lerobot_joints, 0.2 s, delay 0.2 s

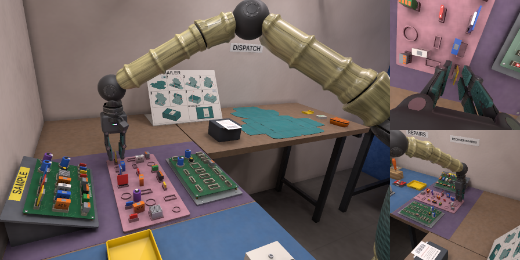R joints 125 26 17 73 -34 -58 -106, 902 -399 41, 1 0 -100, 91 42 0, 26. Torso joints 541. Base. Camera 650 370 448, -3 -93 -37, -100 1 6
{"j1.pos": 124.8, "j2.pos": 25.7, "j3.pos": 16.8, "j4.pos": 72.8, "j5.pos": -34.3, "j6.pos": -57.6, "j7.pos": -106.4, "grip.pos": 23, "t1.pos": 541.3, "forward.pos": 0.0, "left.pos": 0.0, "turn_left.pos": 0.0}

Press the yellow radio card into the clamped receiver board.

{"j1.pos": 124.5, "j2.pos": 25.7, "j3.pos": 16.8, "j4.pos": 72.7, "j5.pos": -34.3, "j6.pos": -57.4, "j7.pos": -106.4, "grip.pos": 0, "t1.pos": 541.3, "forward.pos": 0.0, "left.pos": 0.0, "turn_left.pos": 0.0}
